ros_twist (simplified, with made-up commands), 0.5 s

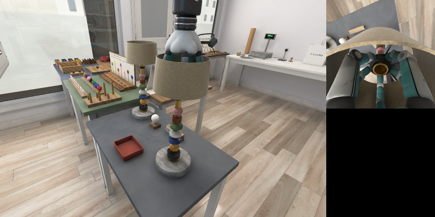R 569 61 371, 0 0 -100, -94 -33 0, 49, tips 0 -33 147, 31 -10 146, 19 26 146, -20 25 146, -32 -11 146. Base. Camera 241 -292 528, 53 71 -48, 81 -58 4

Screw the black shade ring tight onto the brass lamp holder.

twist: {linear: {x: 0.001, y: 0.000, z: -0.001}, angular: {x: 0.01, y: 0.00, z: 0.67}}
gripper: {position: 0.056}
thumb: {thumb_x: 0.000, thumb_y: -0.012, thumb_z: 0.001}
index: {index_x: 0.013, index_y: -0.004, index_z: 0.001}
middle: {middle_x: 0.009, middle_y: 0.009, middle_z: 0.000}
ring: {ring_x: -0.008, ring_y: 0.010, ring_z: 0.001}
little: {little_x: -0.013, little_y: -0.003, little_z: 0.001}
cmd_vel: {linear: {x: 0.000, y: 0.000}, angular: {z: 0.000}}
